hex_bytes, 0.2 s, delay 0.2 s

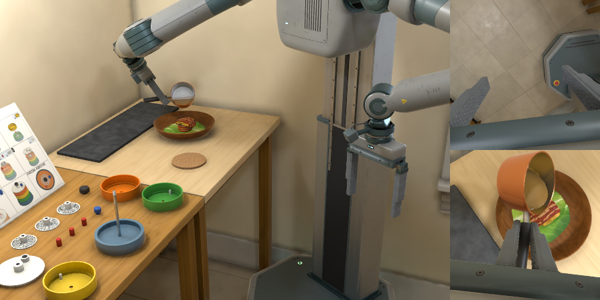R -254 755 2084, 46 87 18, 36 1 -93, 17. L 342 724 1239, 0 100 0, -60 0 80, 128. Base. Camera 877, -1 42 91, 100 3 0

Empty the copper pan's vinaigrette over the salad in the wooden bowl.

7FC8178048C084C870FF8800800800800800800000800800800
